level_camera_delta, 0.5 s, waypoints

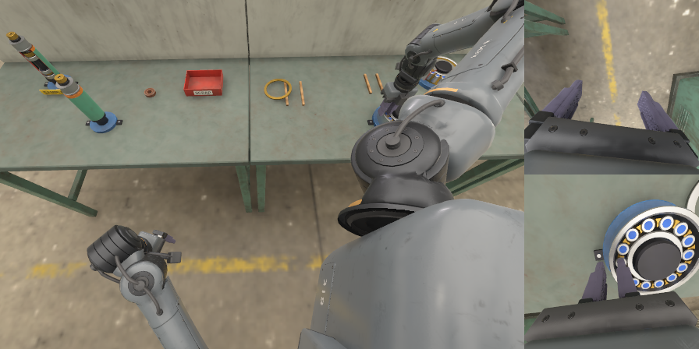R 475 663 595, 1 100 0, 100 -1 8, 21. L -279 651 58, 0 100 0, -29 0 -96, 94. Base. Head -73 64. Camera 736, 0 90 44, 100 0 0

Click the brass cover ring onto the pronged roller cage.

R500467500500500501500 L500500500 B500500500
